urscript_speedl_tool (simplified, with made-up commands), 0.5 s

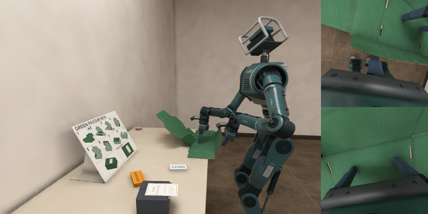R 271 470 1384, -20 98 5, 25 0 97, 109. L 386 443 1190, -22 90 39, 24 -34 91, 0. Base. Camera 1266, -1 16 99, 100 4 0

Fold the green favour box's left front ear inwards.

right: speedl(in_tool([0.000, 0.000, 0.000, 0.00, 0.00, 0.00]), a=5)
right: rq_move(0)
left: speedl(in_tool([0.066, -0.081, 0.023, -0.24, 0.04, -0.07]), a=5)
left: rq_move(255)
set_base([0.000, 0.000, 0.000])
